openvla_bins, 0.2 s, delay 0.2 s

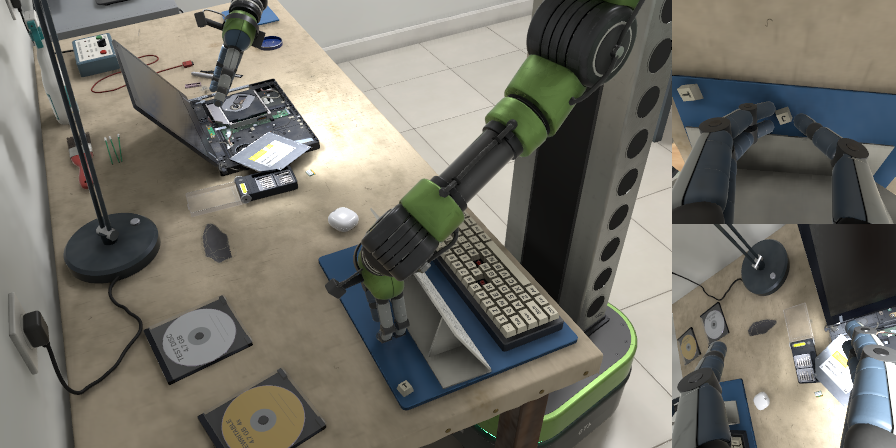R -219 -248 1253, -35 90 26, -16 -33 93, 126, tips 0 -75 146, 12 74 147, -12 74 147. L 73 153 1034, 8 76 64, -36 -58 73, 21, tips 0 20 146, 12 -18 146, -12 -18 147. Base. Camera 824, -7 -76 -64

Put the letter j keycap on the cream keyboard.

128 128 128 128 128 128 255 128 128 128 128 128 128 128 128 128 128 129 128 128 128 128 42 128 128 128 128 128 128 128 128 128 128 128 128
